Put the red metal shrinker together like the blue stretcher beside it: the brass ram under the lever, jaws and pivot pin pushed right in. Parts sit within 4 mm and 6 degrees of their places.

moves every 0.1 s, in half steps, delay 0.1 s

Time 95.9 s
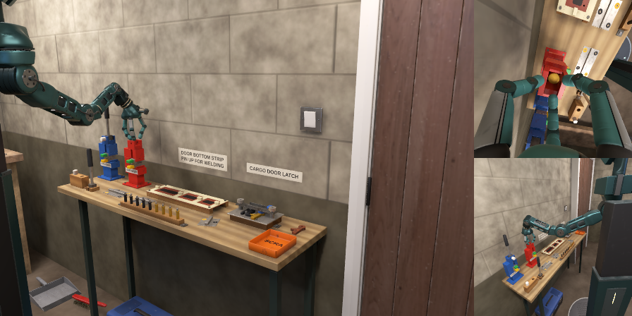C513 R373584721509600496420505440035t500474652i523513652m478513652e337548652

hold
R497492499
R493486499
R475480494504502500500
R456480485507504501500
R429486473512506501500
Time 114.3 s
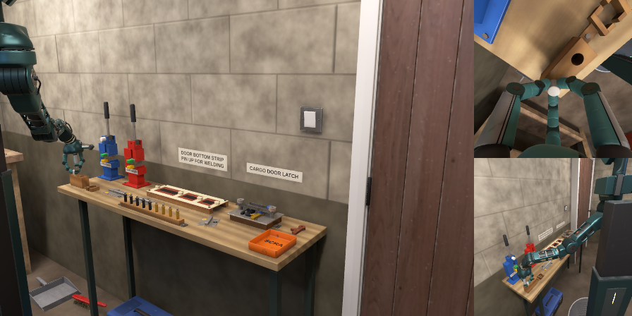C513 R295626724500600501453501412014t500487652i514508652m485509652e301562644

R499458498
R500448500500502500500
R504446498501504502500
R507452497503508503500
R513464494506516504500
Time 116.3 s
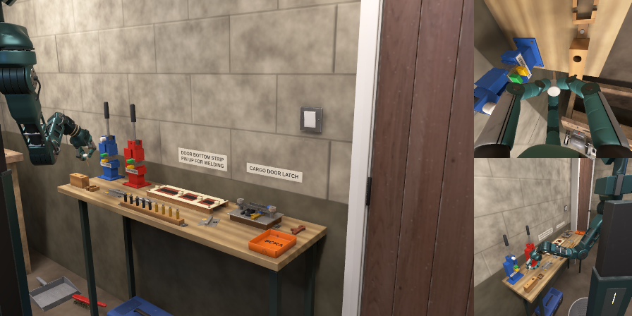C513 R313605717496583555403509479014t500487652i514508652m485509652e309584619

R527494486525528511500i469484477m532483476
R527494486526528508500i469484477m532483476
R527494488526528508500i469484477m532483476
R527496486526528510500i469484477m532483476
R529494487526528510500i469484477m532483476
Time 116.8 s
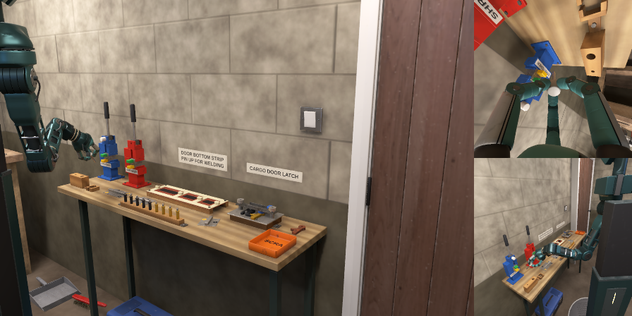C513 R321603714505568573400502506014t500487652i514508652m485509652e311588611

R528494485526526510500t500523486i469484477m532483476
R528494485528526509500i469484477m532483476
R528494485527526507500i469484477m532483476
R527494486527526507500i469484477m532483476
R528494485528526509500i469484477m532483476
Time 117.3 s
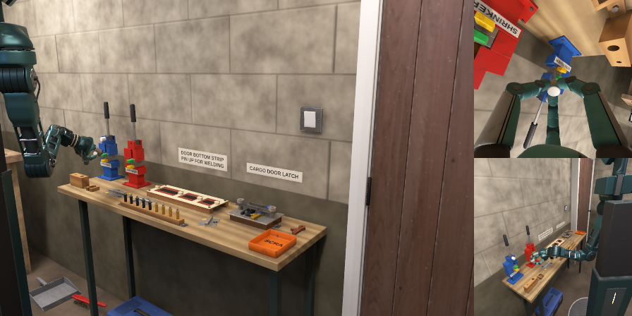C513 R329601710519549585405489528014t500486652i514508652m485509652e312590604

R530494484528526509500i469484477m532483476
R530494484527526507500i469484477m532483476
R530494484529526507500i469485477m532483476
R530492484529526507500i469485477m532483476
R532492484529526507500i468485477m532483476
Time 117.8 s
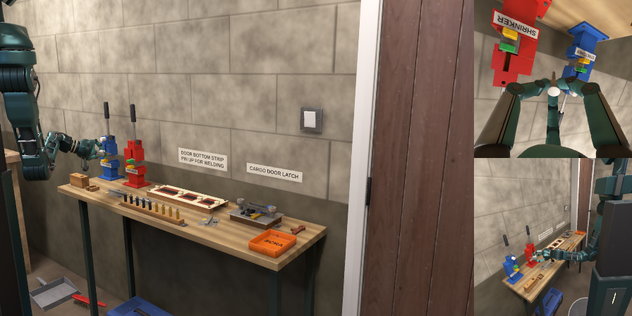C513 R337599706537528588415473545014t500486652i514508652m485509652e312592599

R532492484531524506500i468485477m532483476
R532492484531524506500i468485477m532483476
R534490483528524505500i468485477m532483476
R535488485526524504500i468485477m532483476
R535490489523518503500i468485477m532483476
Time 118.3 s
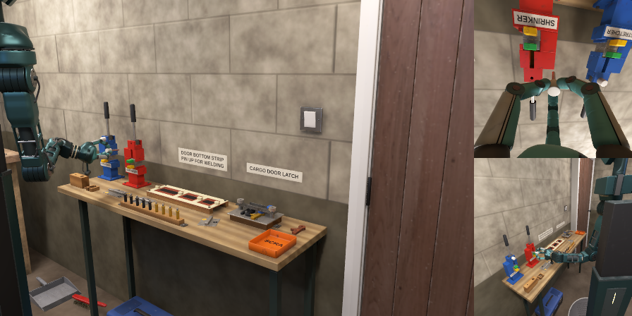C513 R346596702555508583427456553014t500486652i514508652m485509652e313592599

R532492494516512502500i468485477m532483476
R525494498509508500500i468485477m532483476
R518496501i468485477m532483476
R509498500i468485477m532483476
Ri468485477m532483476
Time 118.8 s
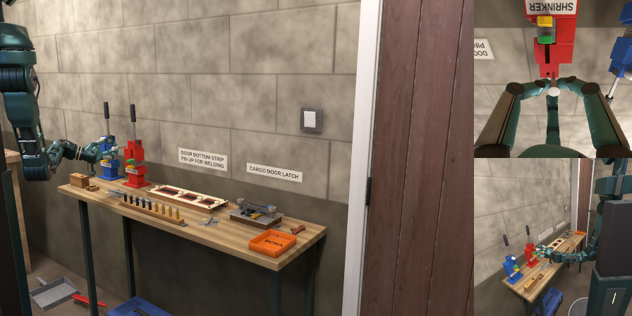C513 R353595701562500578432450554014t500486652i514508652m485509652e314592600

R500500500i468485477m532483476
Ri468485477m532483476
Ri468485477m532483476
Ri468485477m532483476
Ri468485477m532483476
Ri468485477m532483475
R500498500i468485477m532483475
R502496499i468486477m532483476
R506494499i468486477m532483476
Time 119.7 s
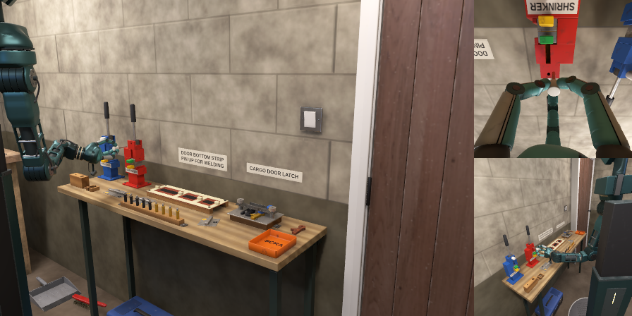C513 R353594701562500578432450554014t500486652i514508652m485509652e314592600

R513492499502500499500i468486477m532483476
R517490499i468486477m532483476
R517490499i468486477m532483476
R514490502i468486477m532483476
R513492505i468486477m532483476
